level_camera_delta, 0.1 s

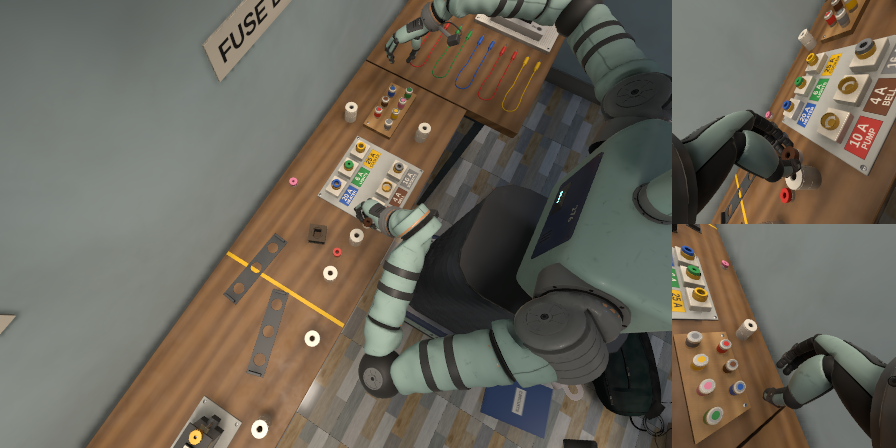R 191 710 698, 0 100 0, -100 0 4, 31, tips 13 17 105, 18 61 105, 3 61 106. L 96 766 247, -9 99 -8, 66 0 -75, 15, tips 12 -25 104, 18 -53 105, 3 -53 105. Base. Camera 860, 2 95 30, 100 -2 0

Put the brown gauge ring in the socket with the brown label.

R500500500500500500499t500500500i500500500m500500500 L525500549499500501485t502485496i499510497m500504498 B500500500
